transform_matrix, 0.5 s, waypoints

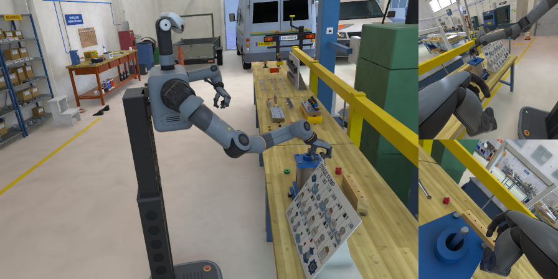R 726 -134 238, 7 0 -100, 100 -1 7, 11, tips 17 27 107, 26 65 109, 6 43 74, -13 40 66. L 331 380 393, -33 -28 -90, -64 77 0, 10, tips 18 -28 108, 26 -65 109, 6 -44 74, -13 -40 67. Base. Camera 46 -1383 933, 11 92 -38, 99 -14 -7
right matrix: 0.013 0.997 0.073 0.726 1.000 -0.013 0.000 -0.134 0.001 0.073 -0.997 0.238; gripper: 0.011; thumb: 0.017 0.027 0.107; index: 0.026 0.065 0.109; middle: 0.006 0.043 0.074; ring: -0.013 0.040 0.066
left matrix: -0.691 -0.644 -0.329 0.331 -0.580 0.765 -0.278 0.380 0.431 -0.001 -0.902 0.393; gripper: 0.010; thumb: 0.018 -0.028 0.108; index: 0.026 -0.065 0.109; middle: 0.006 -0.044 0.074; ring: -0.013 -0.040 0.067
base: 0.000 0.000 0.000

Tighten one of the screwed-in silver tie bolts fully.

right matrix: -0.511 0.857 0.062 0.729 0.860 0.510 0.032 -0.134 -0.004 0.069 -0.998 0.233; gripper: 0.009; thumb: 0.017 0.028 0.107; index: 0.026 0.064 0.109; ring: -0.013 0.041 0.066
left matrix: -0.691 -0.644 -0.329 0.331 -0.581 0.765 -0.278 0.380 0.431 -0.001 -0.902 0.393; ring: -0.013 -0.040 0.066
